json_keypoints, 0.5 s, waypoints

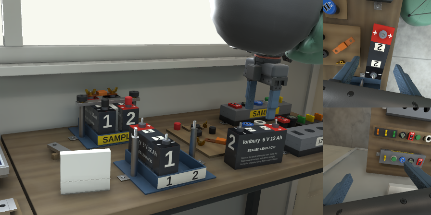R 661 -302 343, 0 0 -100, 0 100 0, 110. L 603 188 146, 0 0 -100, -88 47 0, 74. Base. Camera 250 1044 400, 59 -76 -29, -78 -63 6
{"right": {"points": [661.2, -302.1, 463.4, 661.0, -367.1, 343.4, 661.0, -237.1, 343.4]}, "left": {"points": [602.9, 187.2, 266.1, 561.7, 209.8, 146.1, 644.3, 165.5, 146.0]}, "base": [0.0, 0.0, 0.000]}

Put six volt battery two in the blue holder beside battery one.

{"right": {"points": [661.4, -301.7, 463.6, 661.1, -366.8, 343.6, 661.1, -236.8, 343.5]}, "left": {"points": [601.0, 185.3, 262.9, 562.5, 204.5, 143.0, 639.2, 166.1, 142.8]}, "base": [0.1, -0.1, -0.001]}
